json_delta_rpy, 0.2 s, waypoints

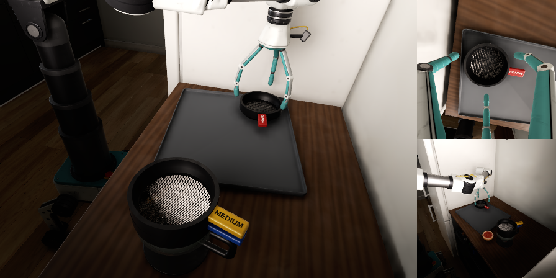R 678 -100 67, 0 1 -100, -38 -93 -1, 147, tips 0 -80 199, 70 40 200, -69 40 200. Base. Camera 541 -793 440, -2 77 -63, 100 7 5

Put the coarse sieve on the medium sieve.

{"arm": {"position": {"x": 0.1, "y": 0.0, "z": -5.6}, "rotation": {"roll": 0.0, "pitch": -0.1, "yaw": 0.0}, "thumb": {"thumb_x": 0.0, "thumb_y": 0.5, "thumb_z": -0.1}, "index": {"index_x": -0.5, "index_y": 0.3, "index_z": -0.1}, "middle": {"middle_x": 0.5, "middle_y": 0.1, "middle_z": -0.1}}, "base": {"forward": -0.1, "left": 0.2, "turn_left": 0.0}}
